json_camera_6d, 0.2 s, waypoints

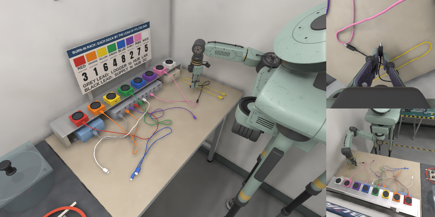R 197 -154 1162, 1 74 67, -22 -66 72, 10. Base. Camera 1582, -1 -74 -67
{"arm": {"position": [0.197, -0.154, 1.162], "rotation": [-0.975, 0.154, -0.158, -0.221, -0.657, 0.721], "gripper": 0.010}, "base": [0.000, 0.000, 0.000]}

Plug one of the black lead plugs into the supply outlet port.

{"arm": {"position": [0.190, -0.161, 1.173], "rotation": [-0.998, 0.049, -0.043, -0.065, -0.672, 0.737], "gripper": 0.000}, "base": [0.000, 0.000, 0.000]}
